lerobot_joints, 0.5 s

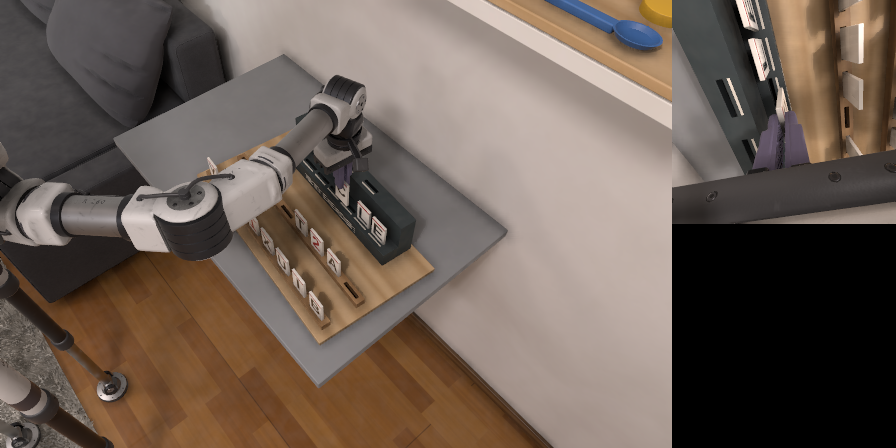R joints 50 99 -97 78 -79 85 -66, 830 -118 140, -1 0 -100, -100 -5 1, 5. Torso joints 595. Base. Camera 422 -733 987, 32 50 -81, 84 -54 0
{"j1.pos": 50.1, "j2.pos": 99.4, "j3.pos": -97.5, "j4.pos": 78.2, "j5.pos": -79.0, "j6.pos": 84.9, "j7.pos": -65.6, "grip.pos": 4, "t1.pos": 595.5, "forward.pos": 0.0, "left.pos": 0.0, "turn_left.pos": 0.0}

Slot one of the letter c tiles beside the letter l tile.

{"j1.pos": 48.3, "j2.pos": 97.7, "j3.pos": -98.7, "j4.pos": 74.0, "j5.pos": -80.3, "j6.pos": 83.9, "j7.pos": -68.0, "grip.pos": 0, "t1.pos": 595.5, "forward.pos": 0.1, "left.pos": -0.1, "turn_left.pos": 0.0}
